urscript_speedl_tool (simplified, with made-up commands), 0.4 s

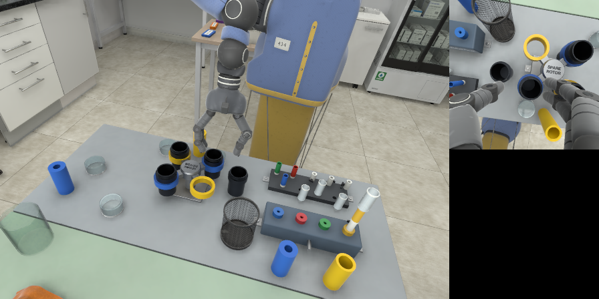R 32 514 623, -4 97 -25, -99 -1 15, 77, tips 0 -50 176, 15 49 178, -15 50 178. Base. Camera 1549, 6 64 76, 100 -9 0

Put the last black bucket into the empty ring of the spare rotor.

speedl(in_tool([0.035, -0.067, -0.012, 0.17, 0.03, -0.63]), a=5)
rq_move(125)
set_thumb([0.000, 0.000, 0.000])
set_index([0.000, 0.000, 0.000])
set_middle([0.000, 0.000, 0.000])
set_base([0.000, 0.000, 0.000])
